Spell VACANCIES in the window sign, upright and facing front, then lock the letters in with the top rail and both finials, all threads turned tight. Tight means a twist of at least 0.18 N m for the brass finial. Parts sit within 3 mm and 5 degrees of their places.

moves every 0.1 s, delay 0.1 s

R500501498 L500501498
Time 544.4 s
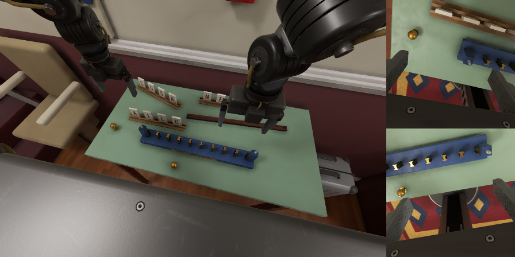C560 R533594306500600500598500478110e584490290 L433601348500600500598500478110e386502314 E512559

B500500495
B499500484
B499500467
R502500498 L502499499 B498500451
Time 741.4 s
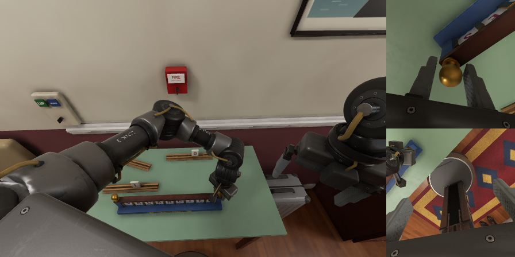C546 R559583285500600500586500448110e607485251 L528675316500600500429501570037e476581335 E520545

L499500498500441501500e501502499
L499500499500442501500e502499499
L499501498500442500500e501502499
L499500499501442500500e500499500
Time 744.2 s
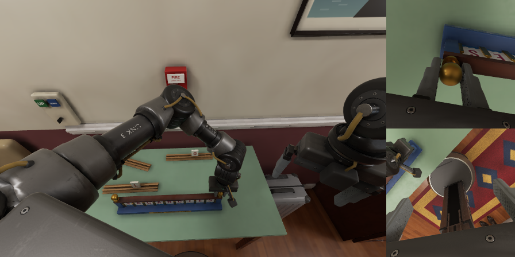C546 R559583285500600500586500448110e607485250 L528675316500600500401500513027e483568334 E520545

L499500496500559500500e499503500
L499500496500558500500e499502500
L499500496500559500500e502499499
L499500497500558500500e499503500
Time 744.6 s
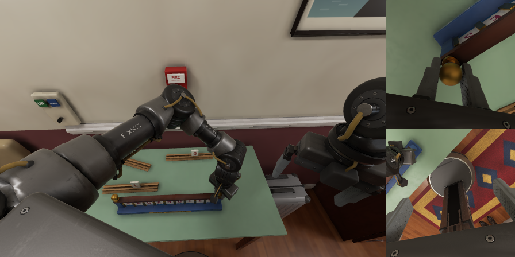C546 R559583285500600500586500448110e607485250 L528675316500600500440500580027e484568334 E520545

L499500497500558500500
L498500497500558500500e499504500
L498501497500558500500e499504500
L498501497500558500500e499503500
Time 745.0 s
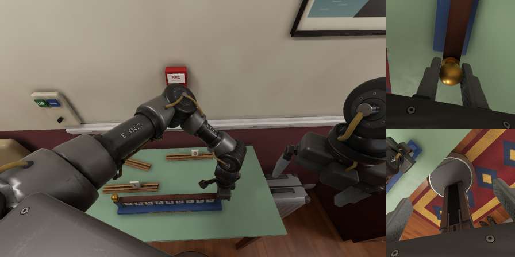C546 R559583285500600500586500448110e607485251 L528676316500600500515500599027e484567334 E520545

L498501497500558500500e499503500
L499501497500557500500e501503499
L499501497500557500500e499502500
L499501498500558500500
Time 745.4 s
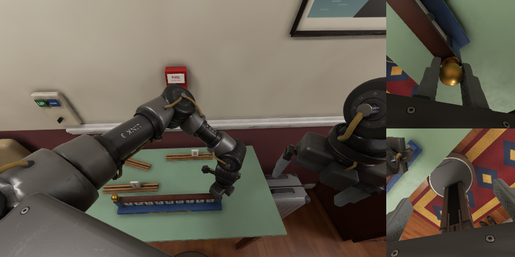C546 R559583285500600500586500448110e607485251 L528676316500600500580500560027e484568335 E520545

L499501498500558500500
L499501498501554500500
L499501498501535500500
L499501498500515500500
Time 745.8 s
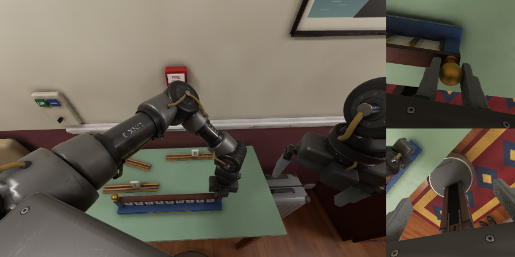C546 R559583285500600500586500448110e607485251 L528676316500600500599500486027e487564334 E520545

hold
hold
hold
L499500498500502500510
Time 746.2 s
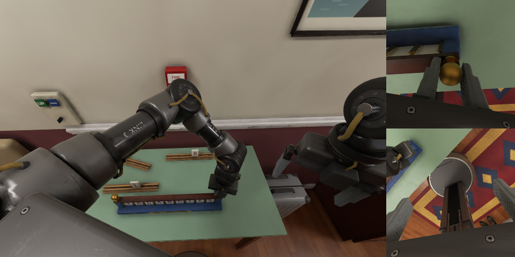C546 R559583285500600500586500448110e607485251 L528675316500600500596500473027e487562333 E520545

L499500498500500500500
L499500498500481500500
L499501499500458500500
L499501499500443500500
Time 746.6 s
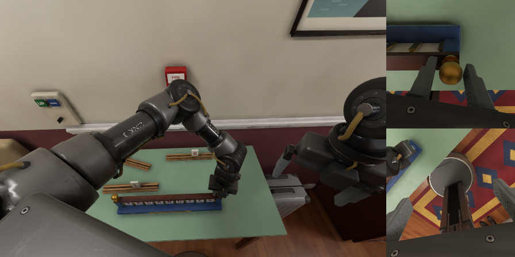C546 R559583285500600500586500448110e607485251 L528675316500600500599500487037e487563333 E520545

L499501498500440500500
L499500499500441500500
L499501498500441500500
L499501499501442500500
